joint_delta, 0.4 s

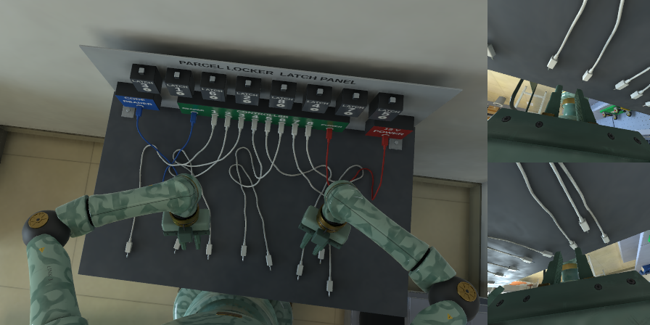R joints 60 45 -78 102 129 -109 -70, 331 -183 73, -50 19 -85, -35 -94 0, 25. L joints 62 36 -83 106 127 -111 -66, 298 123 74, -51 -8 -86, 15 -99 0, 25. Torso joints 361. Base. Camera 293 -19 1203, 20 3 -98, 13 -99 0

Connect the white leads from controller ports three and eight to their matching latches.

R506493477464510398371500 L510490467464521396364500
